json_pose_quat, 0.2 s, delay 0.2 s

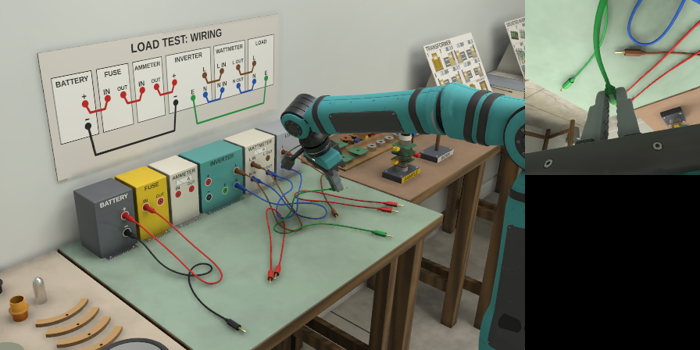R 519 -259 115, -29 -37 -88, 80 -60 -1, 11. Camera 106 1005 742, 40 -82 -42, -90 -44 0
{"arm": {"position": [0.519, -0.259, 0.115], "rotation": [0.102, 0.867, 0.436, -0.218], "gripper": 0.011}}

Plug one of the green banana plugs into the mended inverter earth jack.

{"arm": {"position": [0.605, -0.240, 0.120], "rotation": [0.159, 0.661, 0.719, -0.147], "gripper": 0.000}}
